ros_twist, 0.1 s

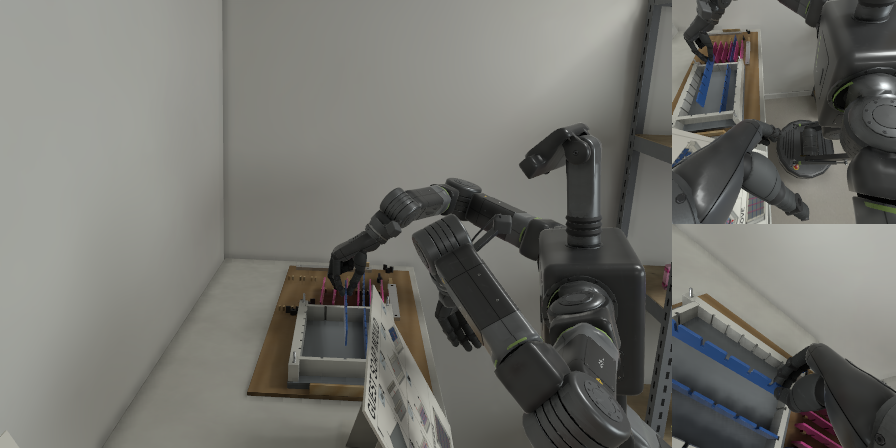R 519 -91 122, 4 4 -100, 97 24 4, 0, tips 15 40 125, 24 55 125, 6 55 125, -10 43 56, -22 42 51. L 187 279 202, -58 4 -81, -36 89 30, 96, tips 15 12 123, 21 -106 124, 4 -106 125, -13 -107 122, -28 -104 102. Base. Camera 196 1338 659, 23 -94 -25, -97 -25 4

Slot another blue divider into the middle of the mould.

right_twist: {linear: {x: -0.006, y: 0.019, z: -0.020}, angular: {x: 0.00, y: 0.00, z: 0.00}}
right_gripper: {position: 0.000}
right_thumb: {thumb_x: 0.000, thumb_y: 0.000, thumb_z: 0.000}
right_index: {index_x: 0.000, index_y: 0.000, index_z: 0.000}
right_middle: {middle_x: 0.000, middle_y: 0.000, middle_z: 0.000}
right_ring: {ring_x: 0.000, ring_y: 0.000, ring_z: 0.000}
right_little: {little_x: 0.000, little_y: 0.000, little_z: 0.000}
left_twist: {linear: {x: 0.000, y: 0.000, z: 0.000}, angular: {x: 0.00, y: 0.00, z: 0.00}}
left_gripper: {position: 0.096}
left_thumb: {thumb_x: 0.000, thumb_y: 0.000, thumb_z: 0.000}
left_index: {index_x: 0.000, index_y: 0.000, index_z: 0.000}
left_middle: {middle_x: 0.000, middle_y: 0.000, middle_z: 0.000}
left_ring: {ring_x: 0.000, ring_y: 0.000, ring_z: 0.000}
left_little: {little_x: 0.000, little_y: 0.000, little_z: 0.000}
cmd_vel: {linear: {x: 0.000, y: 0.000}, angular: {z: 0.00}}
